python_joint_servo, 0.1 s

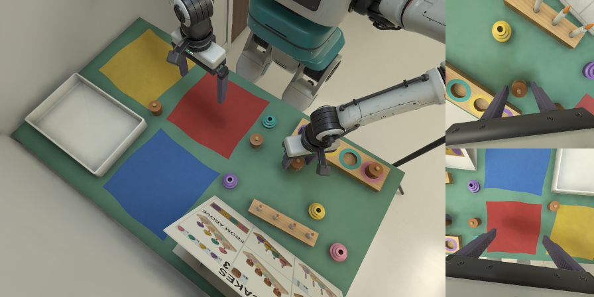R joints 98 19 -84 94 -82 98 -104, 438 -39 939, 0 0 -100, 0 -100 0, 128. L joints -46 136 24 115 109 -51 96, 403 294 810, 0 0 -100, 77 -64 0, 62. Torso joints 282. Base. Camera 749 289 1590, -28 -23 -93, -64 77 0
right.servo_j([1.713, 0.327, -1.460, 1.632, -1.425, 1.718, -1.818])
right.gripper.move(0.128)
left.servo_j([-0.796, 2.373, 0.412, 2.015, 1.908, -0.892, 1.679])
left.gripper.move(0.062)
torso.move(0.282)
base.move(0.000, 0.000, 0.000)

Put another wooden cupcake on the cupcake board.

left.servo_j([-0.797, 2.372, 0.412, 2.015, 1.907, -0.891, 1.679])
left.gripper.move(0.054)
